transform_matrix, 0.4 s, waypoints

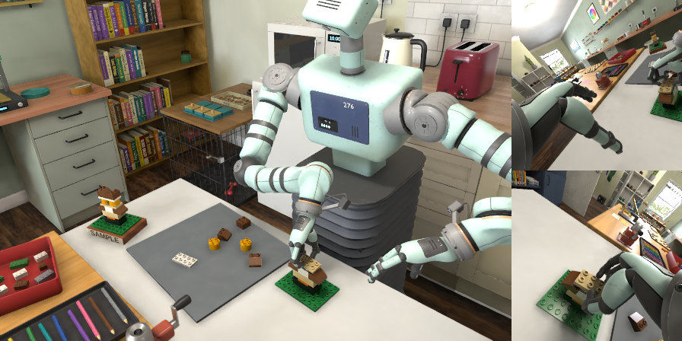R 436 138 80, 1 26 -97, 100 -4 0, 16, tips 14 19 91, 14 58 92, 5 37 57. L 465 357 200, 10 -39 -91, -82 48 -30, 81, tips 13 10 103, 18 -89 104, 3 -90 105. Base. Camera 1036 581 739, -62 -62 -48, -69 72 -5
right matrix: 0.042 0.999 0.013 0.436 0.965 -0.043 0.259 0.138 0.259 0.001 -0.966 0.080; gripper: 0.016; thumb: 0.014 0.019 0.091; index: 0.014 0.058 0.092; middle: 0.005 0.037 0.057
left matrix: -0.558 -0.824 0.098 0.465 -0.782 0.482 -0.394 0.357 0.278 -0.296 -0.914 0.200; gripper: 0.081; thumb: 0.013 0.010 0.103; index: 0.018 -0.089 0.104; middle: 0.003 -0.090 0.105
base: 0.000 0.000 0.000

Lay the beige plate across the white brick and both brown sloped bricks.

right matrix: 0.017 0.995 0.095 0.436 0.946 -0.047 0.321 0.139 0.324 0.085 -0.942 0.081; gripper: 0.012; thumb: 0.013 0.021 0.090; index: 0.015 0.054 0.091; middle: 0.005 0.037 0.056
left matrix: -0.558 -0.824 0.098 0.465 -0.782 0.482 -0.394 0.357 0.278 -0.297 -0.914 0.200; middle: 0.003 -0.089 0.105
